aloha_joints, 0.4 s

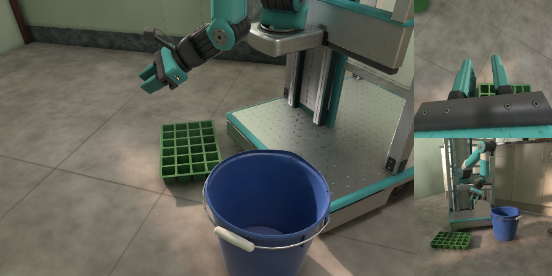R joints -30 47 142 58 -33 -125, 643 -86 427, 76 -37 -53, -21 -91 35, 27. Torso joints 191. Camera 817 696 803, -32 -75 -58, -91 42 -5
[-0.531, 0.817, 2.475, 1.005, -0.573, -2.184, 0.29, 0.191]

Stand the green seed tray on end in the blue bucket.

[-0.338, 0.767, 2.388, 0.545, -0.537, -2.548, 0.29, 0.191]
